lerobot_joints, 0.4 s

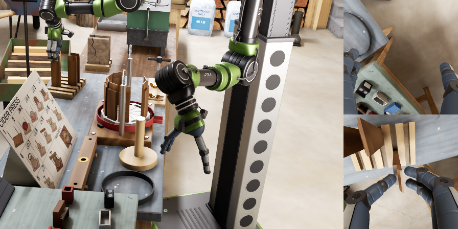R joints 26 36 47 -36 -87 -82, 583 -519 169, 4 7 -100, 49 87 8, 14, tips 0 -16 146, 12 14 147, -12 15 147. L joints 29 -4 109 -41 -102 -99, 355 452 211, 0 0 -100, -50 86 0, 126, tips 0 75 145, 12 -74 147, -12 -74 147. Torso joints 738. Base. Camera 838 1478 905, -35 -83 -44, -93 35 8
{"right_j1.pos": 25.5, "right_j2.pos": 35.6, "right_j3.pos": 47.4, "right_j4.pos": -35.5, "right_j5.pos": -86.6, "right_j6.pos": -82.5, "right_grip.pos": 11, "right_thumb_x.pos": 0.0, "right_thumb_y.pos": -16.0, "right_thumb_z.pos": 145.5, "right_index_x.pos": 11.5, "right_index_y.pos": 14.4, "right_index_z.pos": 146.5, "right_middle_x.pos": -11.5, "right_middle_y.pos": 15.0, "right_middle_z.pos": 147.2, "left_j1.pos": 29.0, "left_j2.pos": -3.7, "left_j3.pos": 108.6, "left_j4.pos": -41.0, "left_j5.pos": -102.3, "left_j6.pos": -98.9, "left_grip.pos": 100, "left_thumb_x.pos": 0.0, "left_thumb_y.pos": 75.2, "left_thumb_z.pos": 145.4, "left_index_x.pos": 11.5, "left_index_y.pos": -74.1, "left_index_z.pos": 146.5, "left_middle_x.pos": -11.5, "left_middle_y.pos": -74.1, "left_middle_z.pos": 146.5, "t1.pos": 738.4, "forward.pos": 0.0, "left.pos": 0.0, "turn_left.pos": 0.0}

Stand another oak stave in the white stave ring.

{"right_j1.pos": 25.5, "right_j2.pos": 35.6, "right_j3.pos": 47.2, "right_j4.pos": -35.5, "right_j5.pos": -86.4, "right_j6.pos": -82.4, "right_grip.pos": 2, "right_thumb_x.pos": 0.0, "right_thumb_y.pos": -11.0, "right_thumb_z.pos": 145.5, "right_index_x.pos": 11.5, "right_index_y.pos": 9.4, "right_index_z.pos": 146.5, "right_middle_x.pos": -11.5, "right_middle_y.pos": 8.1, "right_middle_z.pos": 147.0, "left_j1.pos": 29.0, "left_j2.pos": -3.7, "left_j3.pos": 108.6, "left_j4.pos": -41.0, "left_j5.pos": -102.3, "left_j6.pos": -98.8, "left_grip.pos": 100, "left_thumb_x.pos": 0.0, "left_thumb_y.pos": 75.2, "left_thumb_z.pos": 145.4, "left_index_x.pos": 11.5, "left_index_y.pos": -74.1, "left_index_z.pos": 146.5, "left_middle_x.pos": -11.5, "left_middle_y.pos": -74.1, "left_middle_z.pos": 146.5, "t1.pos": 738.4, "forward.pos": -0.1, "left.pos": 0.1, "turn_left.pos": 0.0}
